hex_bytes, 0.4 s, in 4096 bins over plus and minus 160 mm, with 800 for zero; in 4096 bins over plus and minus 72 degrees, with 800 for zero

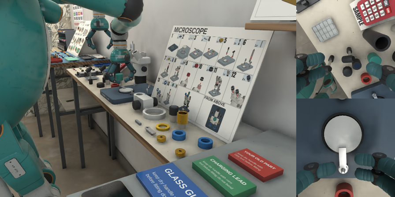R -115 257 1000, 1 100 -3, -86 -1 -52, 24, tips 0 -22 129, 12 20 131, -12 20 131. L -240 133 1234, 0 100 0, 100 0 -2, 57, tips 0 38 136, 12 -37 137, -12 -37 137. Base. Camera 305, 0 31 95, 100 0 0

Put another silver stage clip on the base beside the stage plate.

C46900741800800800CF18008008008008008008008008008008008008008008008AD800800800800800800800800800800800800
